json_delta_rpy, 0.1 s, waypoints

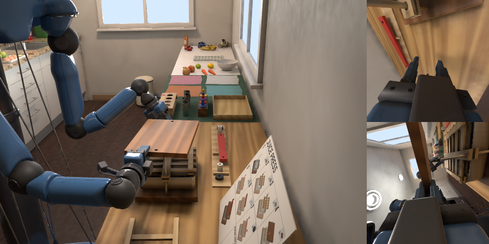R 531 18 220, -25 97 -1, 2 -1 -100, 16. L 407 415 111, 46 19 -87, -89 4 -46, 46. Base. Camera 1020 -752 709, -38 83 -40, 91 41 -3

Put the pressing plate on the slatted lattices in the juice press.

{"right": {"position": {"x": -0.6, "y": 22.1, "z": -0.7}, "rotation": {"roll": 1.6, "pitch": -0.1, "yaw": 3.5}, "grip": 0.01}, "left": {"position": {"x": -0.4, "y": -0.1, "z": 0.4}, "rotation": {"roll": -0.3, "pitch": 0.3, "yaw": 0.0}}, "base": {"forward": 0.1, "left": 0.2, "turn_left": 0.0}}
